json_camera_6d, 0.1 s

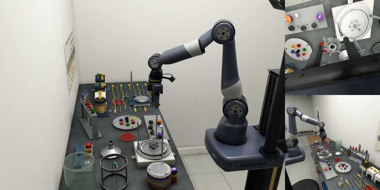R 64 42 1440, -1 92 40, 23 39 -89, 53. Base. Camera 1713, 0 -92 -39
{"arm": {"position": [0.064, 0.042, 1.440], "rotation": [0.973, -0.081, 0.215, 0.229, 0.389, -0.892], "gripper": 0.053}, "base": [0.000, 0.000, 0.000]}

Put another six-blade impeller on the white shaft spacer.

{"arm": {"position": [0.061, 0.060, 1.389], "rotation": [0.981, -0.074, 0.181, 0.195, 0.388, -0.901], "gripper": 0.048}, "base": [0.000, 0.000, 0.000]}
